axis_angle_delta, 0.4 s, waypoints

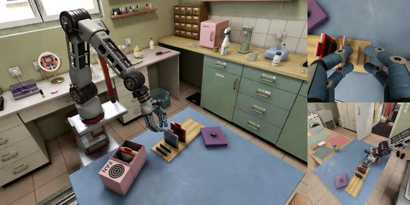R 777 191 163, 48 14 -86, 28 -96 0, 20, tips 18 -18 147, 18 18 147, -18 18 147, -18 -18 147. Base. Camera 1288 -168 725, -70 46 -56, 59 80 -9

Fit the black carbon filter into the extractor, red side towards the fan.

position: 1.1 11.4 -0.7; rotation: 0.05 -0.17 -0.98 8.2; gripper: 1.9; thumb: 0.0 0.0 0.0; index: 0.0 0.0 0.0; middle: 0.0 0.0 0.0; ring: 0.0 0.0 0.0
base: 0.0 0.0 0.0
